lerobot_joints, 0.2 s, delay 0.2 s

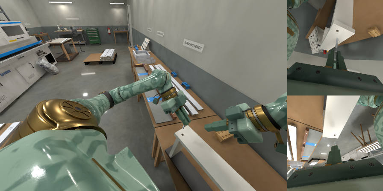R joints 80 21 -70 100 124 -90 -2, 400 50 378, -14 56 -82, -97 -25 0, 0. L joints 40 48 -30 122 122 -93 -7, 387 126 353, 5 -75 -66, 100 4 2, 9. Torso joints 464. Base. Head 48 39. Camera 88 63 692, 52 58 -63, 74 -67 0
{"right_j1.pos": 80.0, "right_j2.pos": 20.9, "right_j3.pos": -70.0, "right_j4.pos": 99.9, "right_j5.pos": 123.8, "right_j6.pos": -90.3, "right_j7.pos": -1.7, "right_grip.pos": 0, "left_j1.pos": 39.6, "left_j2.pos": 47.7, "left_j3.pos": -30.0, "left_j4.pos": 121.5, "left_j5.pos": 122.2, "left_j6.pos": -92.5, "left_j7.pos": -6.6, "left_grip.pos": 8, "t1.pos": 463.7, "forward.pos": 0.0, "left.pos": 0.0, "turn_left.pos": 0.0, "pan.pos": 48.1, "tilt.pos": 39.1}

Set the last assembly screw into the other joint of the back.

{"right_j1.pos": 80.1, "right_j2.pos": 20.9, "right_j3.pos": -70.0, "right_j4.pos": 99.9, "right_j5.pos": 123.9, "right_j6.pos": -90.3, "right_j7.pos": -1.7, "right_grip.pos": 0, "left_j1.pos": 40.5, "left_j2.pos": 45.2, "left_j3.pos": -32.5, "left_j4.pos": 121.6, "left_j5.pos": 121.4, "left_j6.pos": -93.9, "left_j7.pos": -6.4, "left_grip.pos": 0, "t1.pos": 462.9, "forward.pos": 0.0, "left.pos": 0.0, "turn_left.pos": 0.0, "pan.pos": 48.0, "tilt.pos": 39.1}
